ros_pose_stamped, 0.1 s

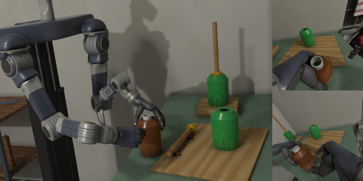R 513 -10 941, -48 71 -52, 83 55 0, 30, tips 15 16 125, 15 78 125, 6 44 74, -10 40 66, -21 39 60. L 468 117 916, 28 -36 -89, -78 -63 1, 96, tips 16 10 123, 22 -104 125, 5 -98 126, -13 -96 122, -27 -97 106. Base. Camera 1451 -879 1491, -69 67 -28, 71 69 -11
right_pose: {position: {x: 0.5129, y: -0.0098, z: 0.9410}, orientation: {x: -0.412, y: -0.767, z: -0.232, w: 0.434}}
right_gripper: {position: 0.0298}
right_thumb: {thumb_x: 0.0150, thumb_y: 0.0159, thumb_z: 0.1245}
right_index: {index_x: 0.0154, index_y: 0.0777, index_z: 0.1255}
right_middle: {middle_x: 0.0061, middle_y: 0.0436, middle_z: 0.0743}
right_ring: {ring_x: -0.0097, ring_y: 0.0401, ring_z: 0.0662}
right_little: {little_x: -0.0214, little_y: 0.0394, little_z: 0.0596}
left_pose: {position: {x: 0.4683, y: 0.1168, z: 0.9158}, orientation: {x: 0.878, y: -0.418, z: 0.209, w: 0.103}}
left_gripper: {position: 0.0958}
left_thumb: {thumb_x: 0.0156, thumb_y: 0.0098, thumb_z: 0.1225}
left_index: {index_x: 0.0218, index_y: -0.1036, index_z: 0.1246}
left_middle: {middle_x: 0.0047, middle_y: -0.0985, middle_z: 0.1260}
left_ring: {ring_x: -0.0126, ring_y: -0.0957, ring_z: 0.1217}
left_little: {little_x: -0.0274, little_y: -0.0968, little_z: 0.1062}
base: {forward: 0.0000, left: 0.0000, turn_left: 0.000}

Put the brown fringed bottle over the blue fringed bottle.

right_pose: {position: {x: 0.5129, y: -0.0096, z: 0.9411}, orientation: {x: -0.412, y: -0.767, z: -0.231, w: 0.434}}
right_gripper: {position: 0.0297}
right_thumb: {thumb_x: 0.0151, thumb_y: 0.0161, thumb_z: 0.1247}
right_index: {index_x: 0.0155, index_y: 0.0779, index_z: 0.1255}
right_middle: {middle_x: 0.0061, middle_y: 0.0432, middle_z: 0.0743}
right_ring: {ring_x: -0.0098, ring_y: 0.0395, ring_z: 0.0662}
right_little: {little_x: -0.0213, little_y: 0.0394, little_z: 0.0597}
left_pose: {position: {x: 0.4681, y: 0.1162, z: 0.9154}, orientation: {x: 0.881, y: -0.412, z: 0.210, w: 0.102}}
left_gripper: {position: 0.0960}
left_thumb: {thumb_x: 0.0146, thumb_y: 0.0109, thumb_z: 0.1220}
left_index: {index_x: 0.0217, index_y: -0.1063, index_z: 0.1240}
left_middle: {middle_x: 0.0047, middle_y: -0.0986, middle_z: 0.1259}
left_ring: {ring_x: -0.0126, ring_y: -0.0960, ring_z: 0.1214}
left_little: {little_x: -0.0273, little_y: -0.0968, little_z: 0.1063}
base: {forward: 0.0001, left: 0.0000, turn_left: 0.000}
